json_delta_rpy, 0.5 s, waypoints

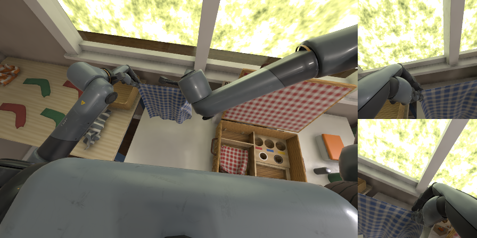R 491 24 1151, 14 22 -97, 97 -23 9, 0, tips 18 39 124, 24 54 124, 6 51 125, -13 41 63. L 497 231 1149, 13 -39 -91, -98 -17 -7, 0, tips 16 -41 125, 24 -53 126, 6 -51 125, -14 -43 56. Base. Head 6 63. Camera 113 6 1602, 45 5 -89, 10 -99 0

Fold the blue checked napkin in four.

{"right": {"position": {"x": -12.7, "y": -13.4, "z": -8.0}, "rotation": {"roll": -2.3, "pitch": 1.3, "yaw": 1.9}, "thumb": {"thumb_x": -0.4, "thumb_y": 4.5, "thumb_z": -1.6}, "index": {"index_x": 0.1, "index_y": -2.0, "index_z": -0.7}, "middle": {"middle_x": 0.0, "middle_y": -1.1, "middle_z": -1.1}, "ring": {"ring_x": 0.0, "ring_y": 0.0, "ring_z": -0.3}}, "left": {"position": {"x": -9.6, "y": 6.1, "z": -5.9}, "rotation": {"roll": 5.7, "pitch": 1.5, "yaw": -4.2}, "thumb": {"thumb_x": 6.4, "thumb_y": -38.9, "thumb_z": -20.3}, "index": {"index_x": -2.1, "index_y": 22.5, "index_z": -10.4}, "middle": {"middle_x": 0.0, "middle_y": 16.9, "middle_z": -10.7}, "ring": {"ring_x": 0.1, "ring_y": 0.1, "ring_z": 0.3}}, "head": {"pan": -0.7, "tilt": -0.2}}
